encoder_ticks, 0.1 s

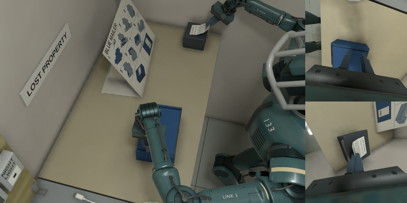R joints 121 110 -111 91 -89 66 -109, 375 -633 125, 57 0 -82, 82 0 57, 0. L joints 98 29 -94 92 97 -89 -25, 482 101 137, 0 -1 -100, 100 3 0, 30. Torso joints 331. Base. Camera 332 637 1150, 15 -58 -80, -97 -25 0
3430,3300,781,3089,1034,2794,808,0,3160,2377,983,3098,3150,1031,1761,30,331,0,0,2048

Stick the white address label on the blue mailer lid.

3459,3273,802,3073,1029,2841,823,0,3160,2377,982,3098,3149,1033,1761,30,332,0,0,2048
